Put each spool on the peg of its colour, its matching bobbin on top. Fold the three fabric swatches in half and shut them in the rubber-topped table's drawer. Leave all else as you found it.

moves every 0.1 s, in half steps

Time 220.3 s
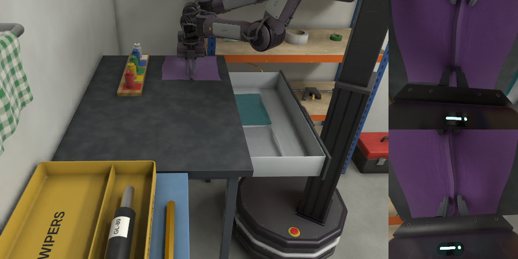C536 R495654601500600500400500496013e581572588 L496654567500600500600500504011e556586500

L502502499
R504502499500500500503 L503502498500500500503
hold
R504502499500500500496 L502502499500500500493
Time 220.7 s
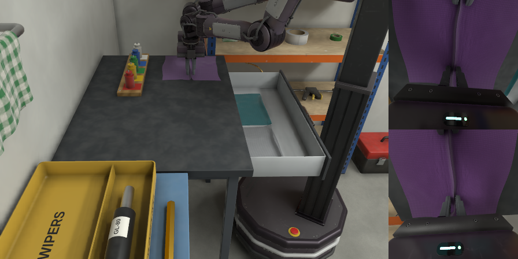C536 R495654601500600500400500496011e581572588 L496654567500600500600500504013e556586500

L502502499500500500493
L502502499500500500493
hold
hold
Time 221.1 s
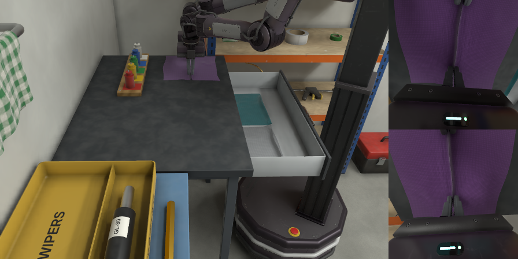C536 R495654601500600500400500496005e581572588 L496654567500600500600500504003e556586500

R504502499500500500504 L503502498500500500505
R504502499500500500495 L503502498500500500495
hold
hold
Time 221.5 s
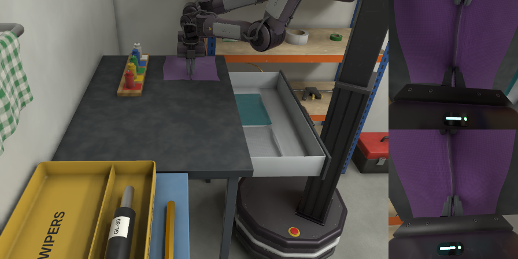C536 R495654601500600500400500496006e581572588 L496654567500600500600500504007e556586500

hold
hold
hold
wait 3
Re490488513
